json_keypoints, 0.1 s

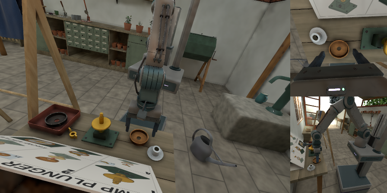R 569 135 48, 1 1 -100, 25 -97 0, 92. Base. Camera 929 217 424, -83 -21 -51, -34 93 17
{"arm": {"points": [568.3, 134.3, 168.2, 555.1, 189.6, 48.5, 583.2, 80.7, 48.0]}, "base": [0.0, 0.0, 0.000]}

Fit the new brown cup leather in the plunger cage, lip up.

{"arm": {"points": [568.7, 133.4, 161.1, 555.7, 188.7, 41.4, 583.7, 79.8, 40.9]}, "base": [-0.1, 0.0, 0.000]}
